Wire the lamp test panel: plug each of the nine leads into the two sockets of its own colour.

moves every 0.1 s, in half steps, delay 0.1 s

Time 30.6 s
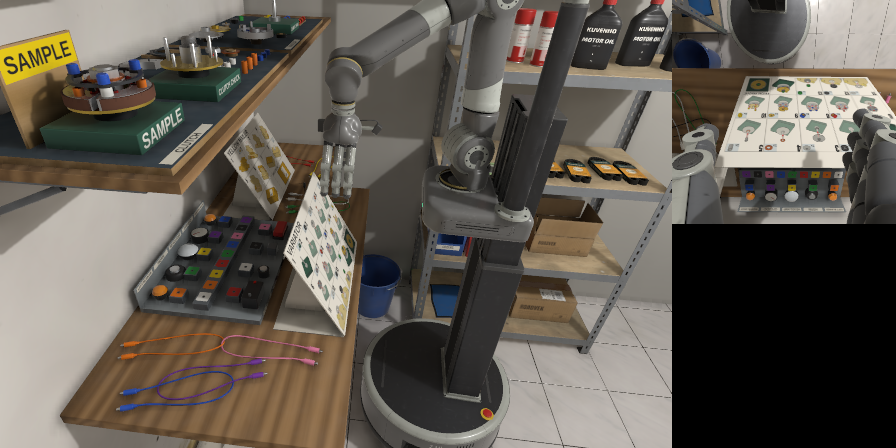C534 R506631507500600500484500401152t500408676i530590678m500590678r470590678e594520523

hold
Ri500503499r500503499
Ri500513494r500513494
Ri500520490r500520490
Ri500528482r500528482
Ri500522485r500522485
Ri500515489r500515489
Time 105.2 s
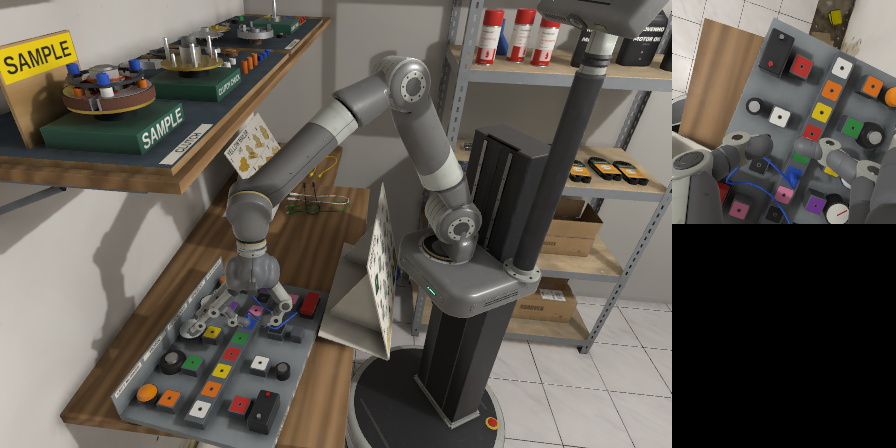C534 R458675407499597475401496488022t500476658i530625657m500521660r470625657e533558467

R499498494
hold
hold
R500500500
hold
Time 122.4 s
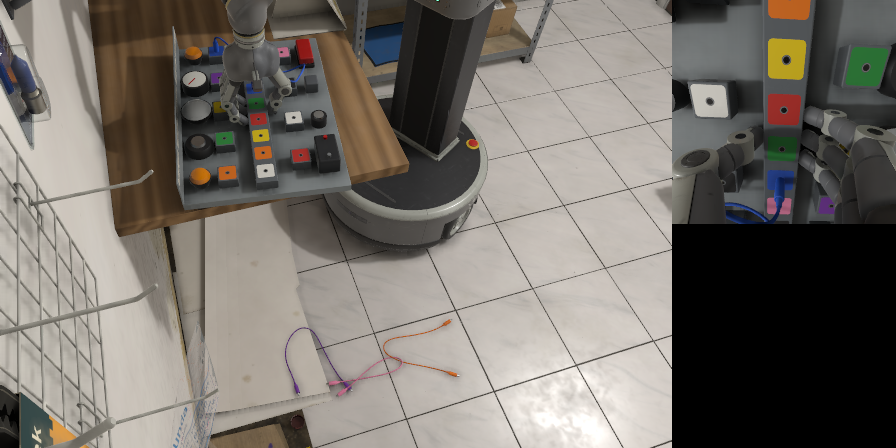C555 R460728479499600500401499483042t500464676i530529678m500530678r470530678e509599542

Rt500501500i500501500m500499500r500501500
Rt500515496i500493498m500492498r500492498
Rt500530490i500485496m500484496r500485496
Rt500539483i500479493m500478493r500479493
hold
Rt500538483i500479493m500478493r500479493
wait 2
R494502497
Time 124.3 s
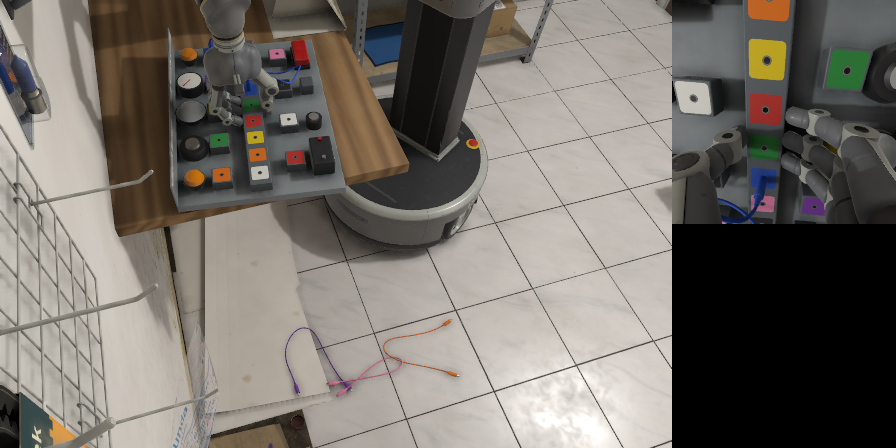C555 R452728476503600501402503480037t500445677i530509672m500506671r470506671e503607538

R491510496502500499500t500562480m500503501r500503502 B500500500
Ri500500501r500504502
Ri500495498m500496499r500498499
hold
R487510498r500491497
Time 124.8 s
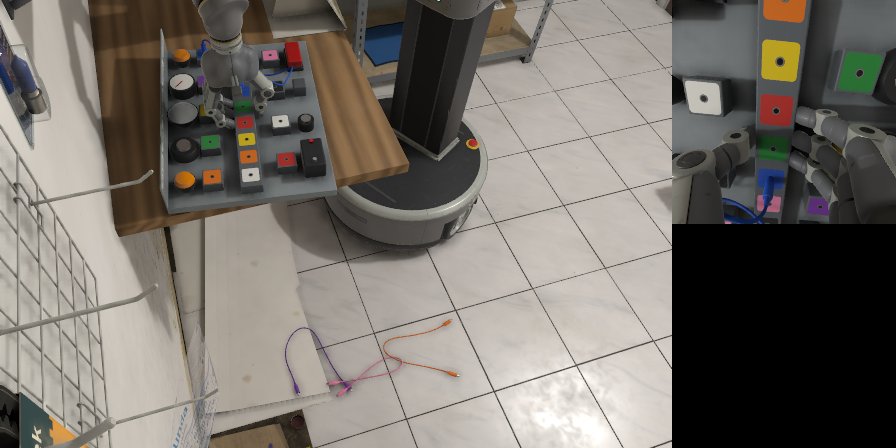C555 R451728475501600502402502479037t500458677i530520675m500518674r470517674e504607538

R490508499
hold
R493506499
R494504501
R495504503t500546481i500486495m500486495r500488496
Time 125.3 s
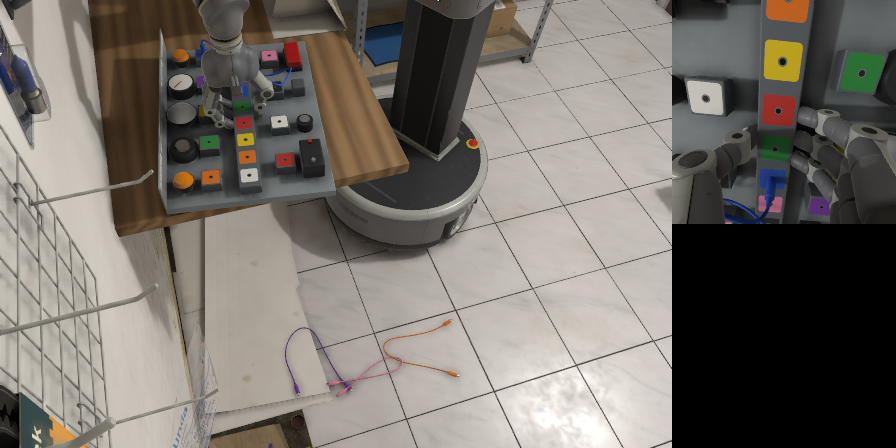C555 R451728475501600502402501479037t500460677i530522676m500520675r470519675e504607538

R497502502
R499502503
R499500503
R494500501
R488500500t500544482i500483495m500484495r500486495
R480500497500500496500
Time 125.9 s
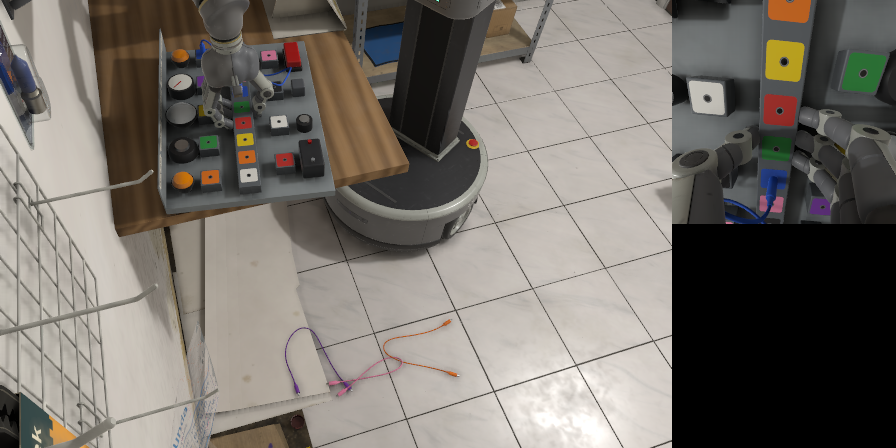C555 R451727475501600502402502480037t500461677i530523676m500522675r470520675e504606538

R475500496
R469500494t500545481i500486496m500486496r500488497
R466500492
R460500490
R457500490
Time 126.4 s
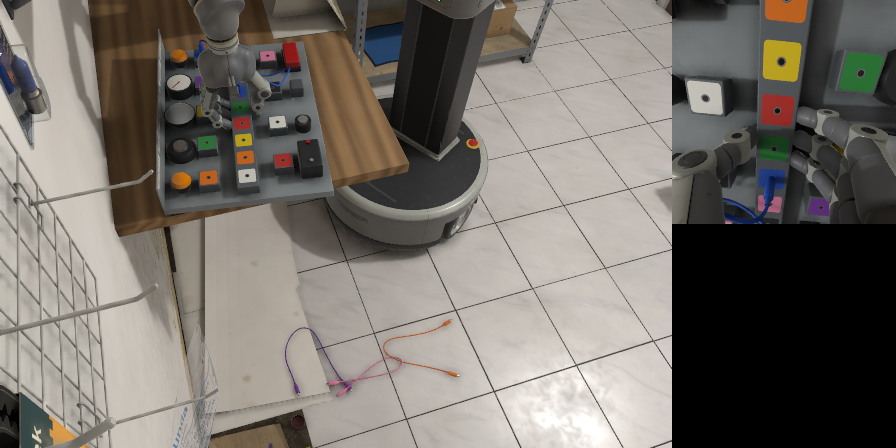C555 R449727475502600502402502480037t500458677i530521675m500519675r470518675e503608538

R461500492
hold
hold
R469500494
hold
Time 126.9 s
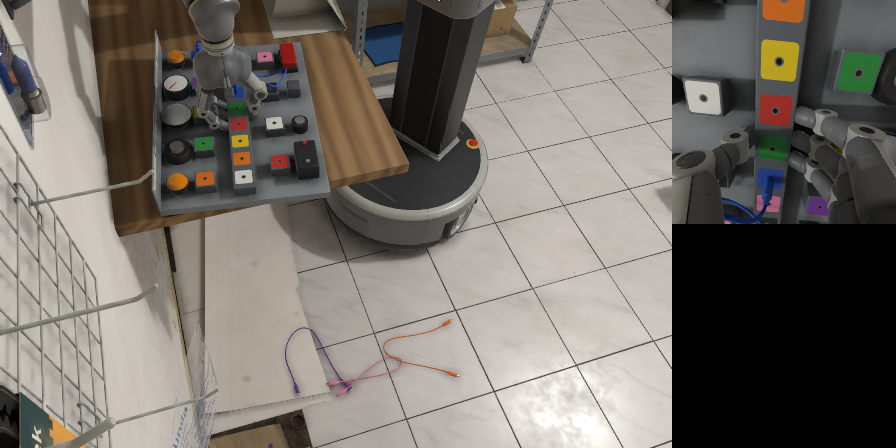C555 R447727474502600502402502480037t500457677i530519675m500517675r470516675e502610537

hold
hold
hold
R470502496
R463502496
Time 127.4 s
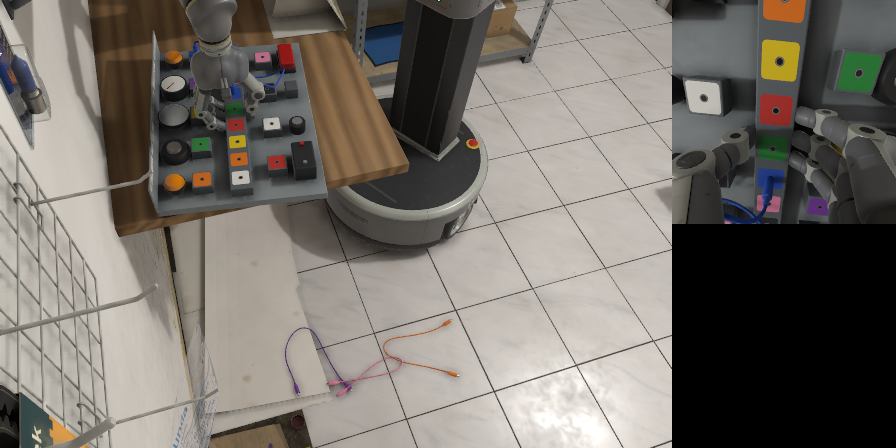C555 R446727474502600502402502480037t500457677i530519675m500518675r470517675e501610537

R456502495
R450502494500496496500
R446504494
R442504491
R439504493499496498500
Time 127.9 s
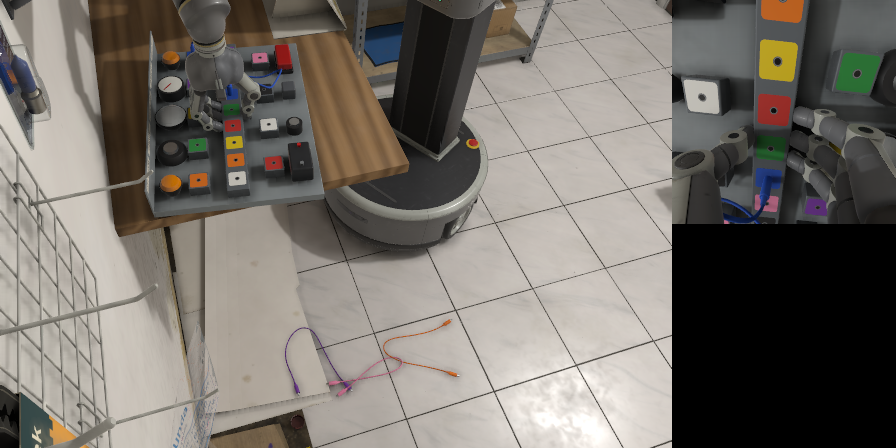C555 R443727473503600502402503479037t500454677i530517675m500514674r470513674e499614535

R434504496
R430504498
R427506500
R424506504
R497508499502500499500 B500500500
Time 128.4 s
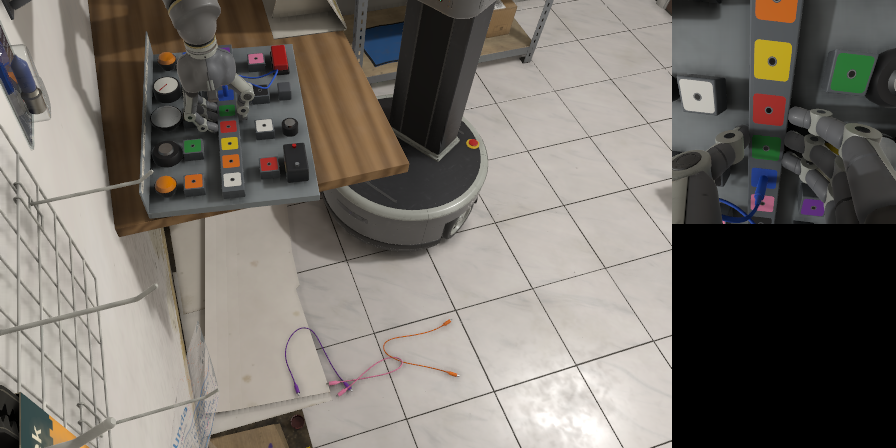C555 R438727471502600502402503479037t500451677i530514674m500511673r470510673e496618534

hold
Rt500545482i500484495m500485495r500487495
R514508497501498493500
R513508495
hold
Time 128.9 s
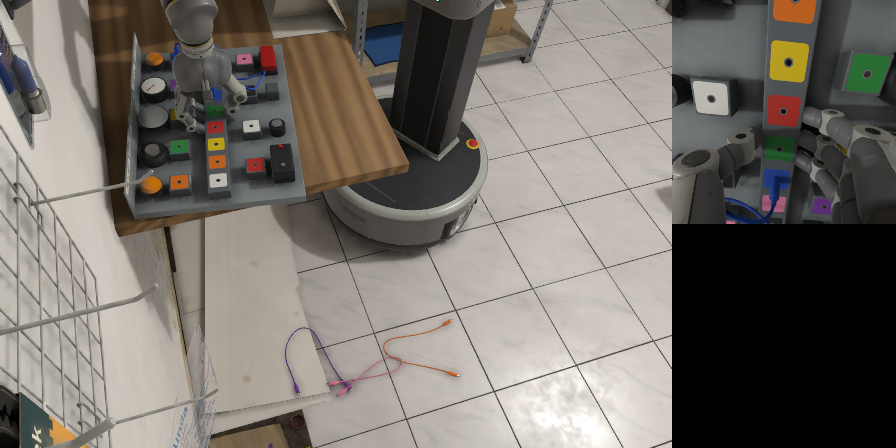C555 R438727472501600502402502480037t500465676i530527677m500525677r470524677e498615535

R513508495
R509508495
R494508494502496495500
R478508494502494495500
R466510496500494496500
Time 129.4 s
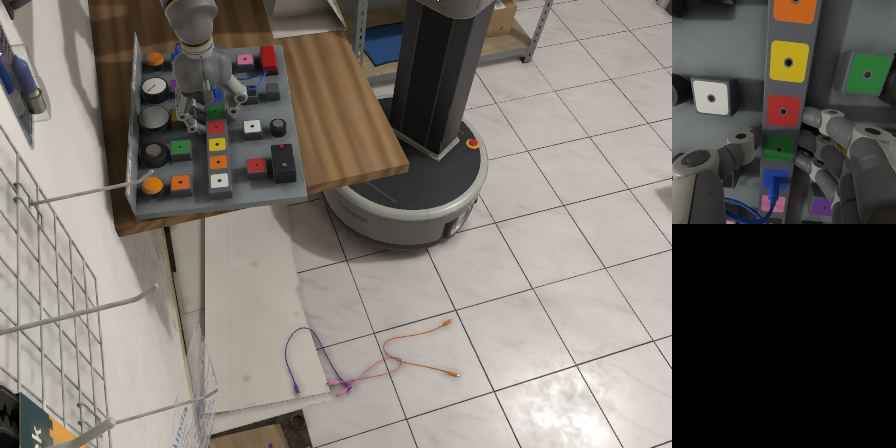C555 R438727471502600502402503478037t500463676i530526677m500524676r470522676e497617534

R457510497500494496500t500543482i500483494m500484495r500486495
R452510500501492497500
R446512505501490497500
R442512512499490498500
R439512518499490498500
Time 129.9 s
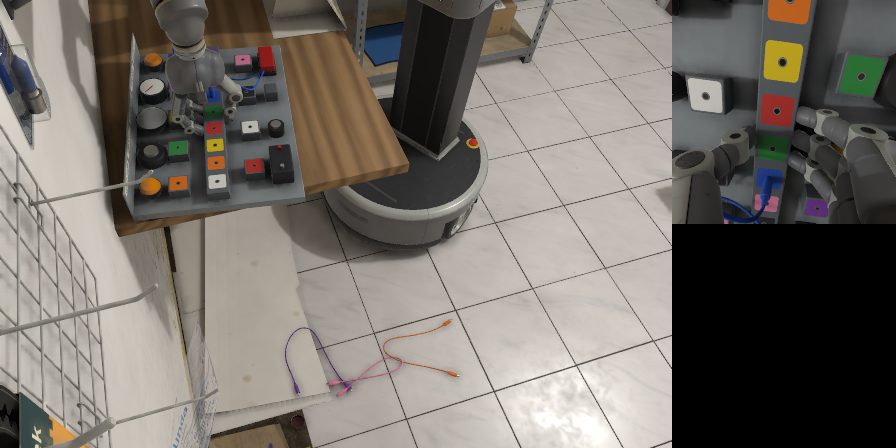C555 R434727471503600502403504476037t500456677i530519675m500516675r470514674e495621534

R439512523502488499500
R440512527
hold
Rr500496498
hold
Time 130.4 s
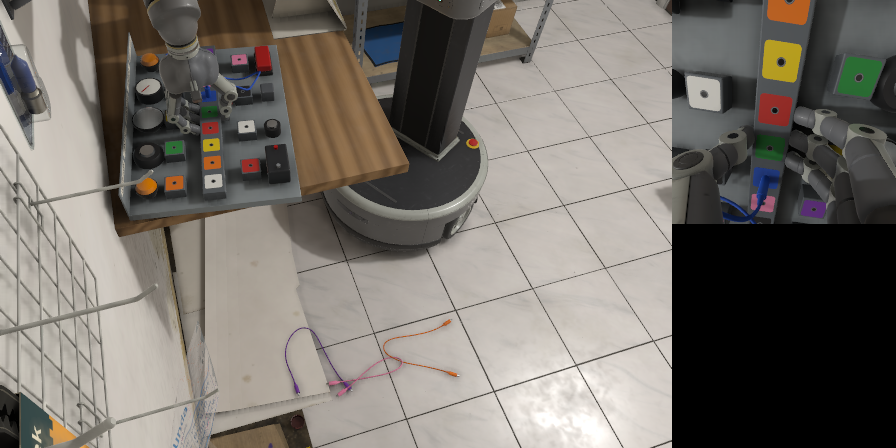C555 R432727471504600502403504475037t500454677i530518675m500515675r470512673e494622534

R450514526502490499500
hold
R455514523
hold
R462512522
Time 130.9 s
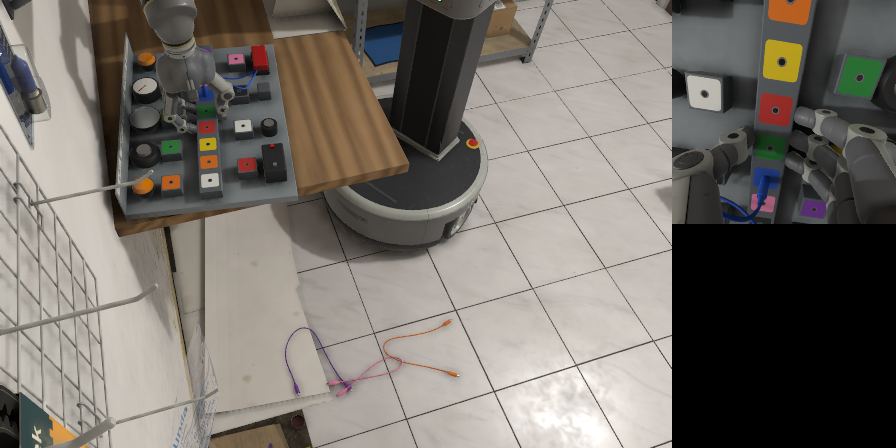C555 R430727471504600502403504474037t500455677i530519675m500515675r470513673e493623534

hold
R467514519
hold
hold
R471512518502492499500
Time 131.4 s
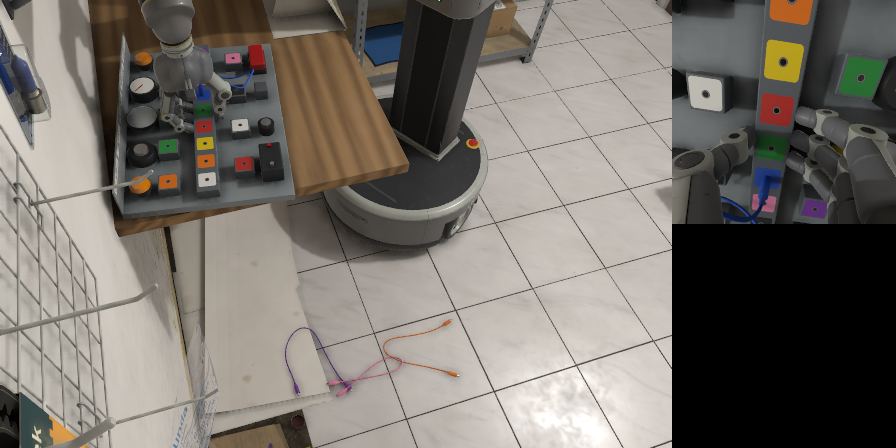C555 R429727472503600502404504474037t500456677i530520675m500517675r470514674e493623534

hold
hold
hold
hold
hold
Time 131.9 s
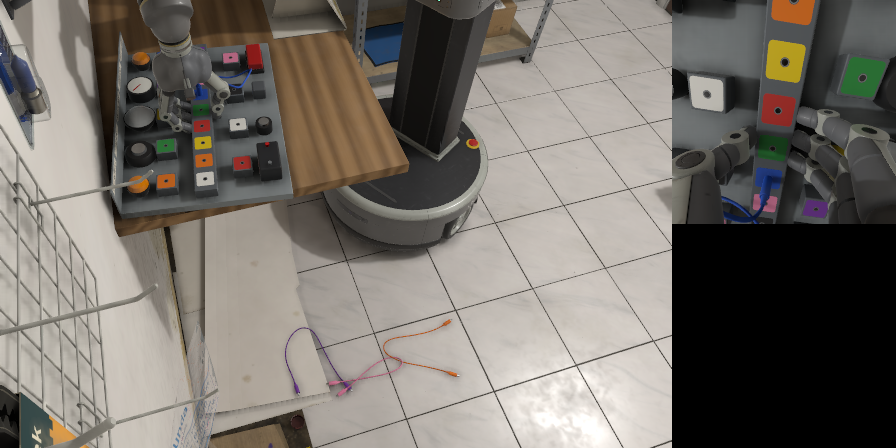C555 R428727472503600502404503473037t500458677i530521675m500518675r470516674e493623534

hold
hold
hold
hold
hold
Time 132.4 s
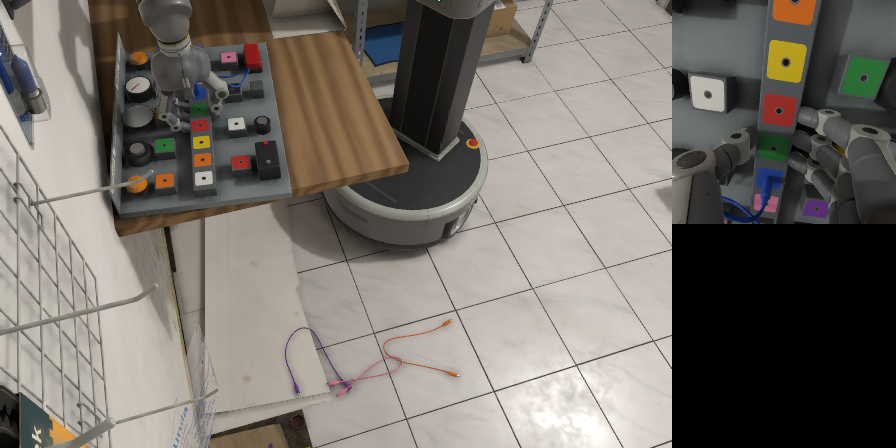C555 R428727473503600502404503473037t500459677i530522675m500519676r470517674e492624534

hold
hold
hold
hold
hold
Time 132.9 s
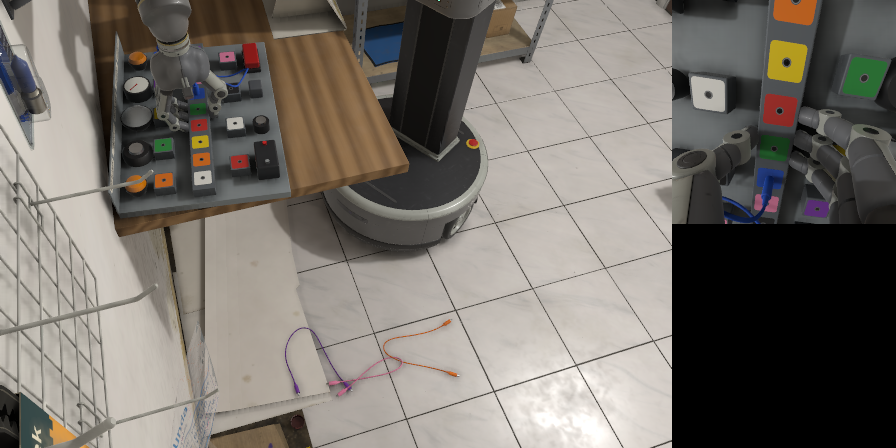C555 R427727473503600502404503473037t500459676i530523676m500520676r470517674e492624534

hold
hold
hold
hold
hold
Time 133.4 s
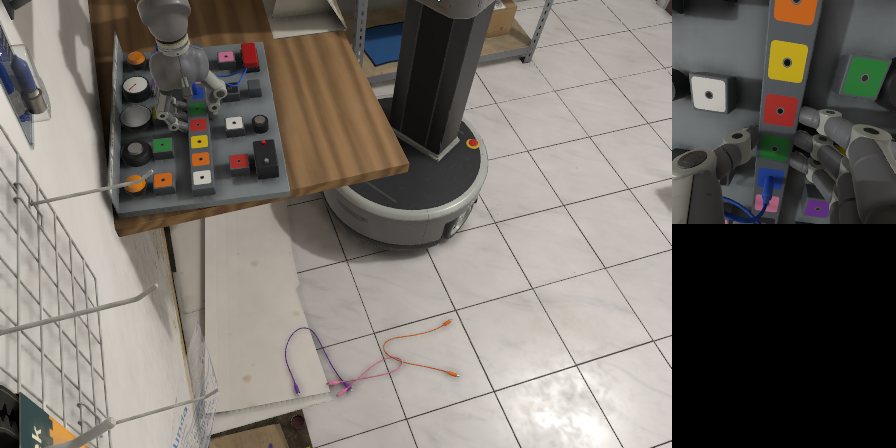C555 R427727473503600502404503473037t500460676i530524676m500521676r470518674e492624535

hold
R496514514501494497500
R500514521
R501514530503492496500
R501514538
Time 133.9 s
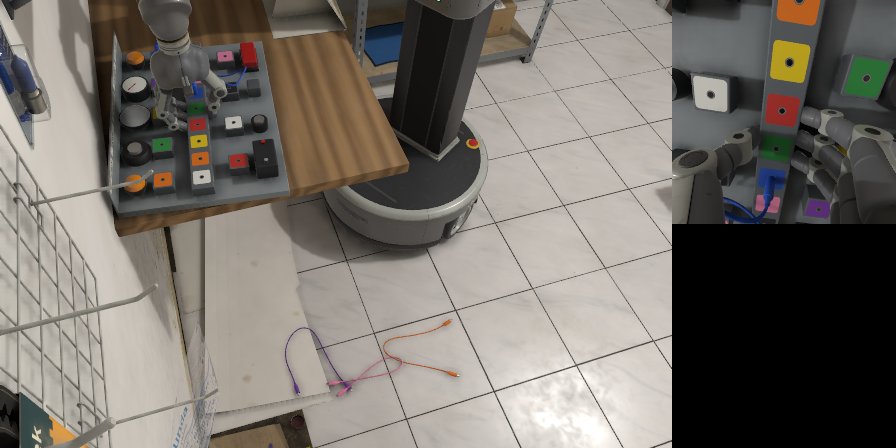C555 R427727473502600501404502472037t500462676i530526676m500523676r470520675e493622536

R499514547
R495514556504494495500
R488514564505494497500
R486514565503494498500
R484514569
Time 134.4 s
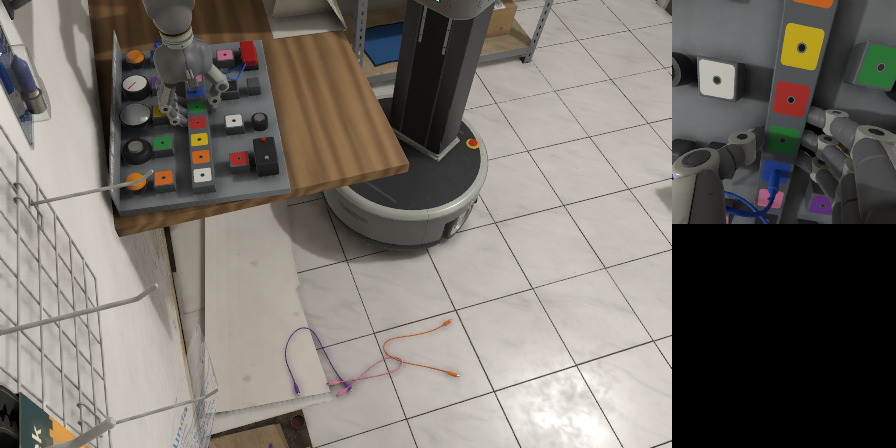C555 R427728480502600500405502468037t500467675i530533678m500528678r470524677e493617540

R480512571504496495500
R482512558
hold
hold
hold
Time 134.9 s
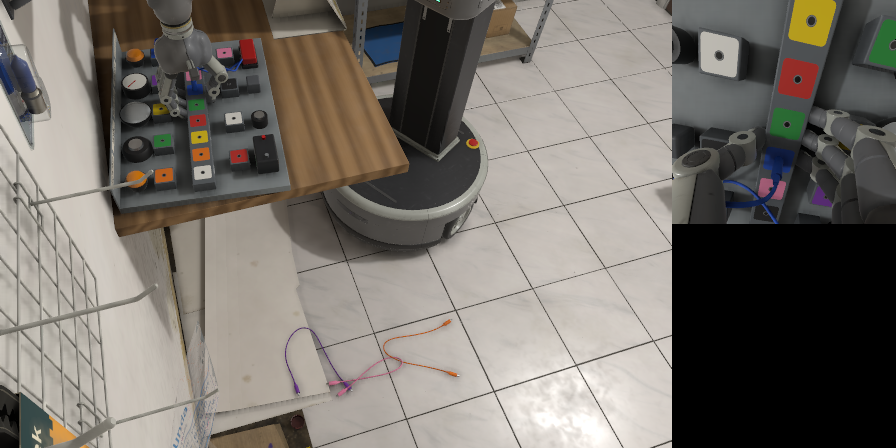C555 R426728485502600500406502466038t500468675i530533678m500529678r470525677e492616543

hold
R490512531
hold
hold
R490512526
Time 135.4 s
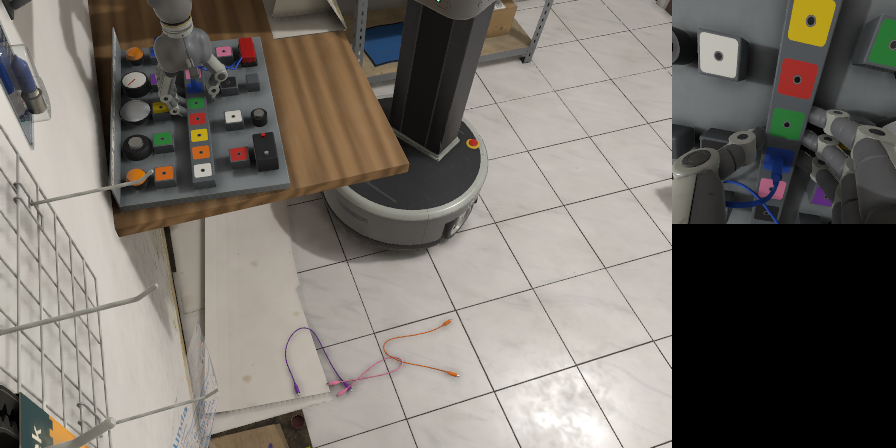C555 R426728487502600500406502466037t500468675i530533678m500529678r470525677e492615544

R490512524t500537484
R494512515t500527490i500481495m500485495r500490497
R496512505t500508498i500494498m500499498r500503500
R499512498t500494501i500503500m500508500r500512501
R500510496t500493501i500505500m500510500r500513501
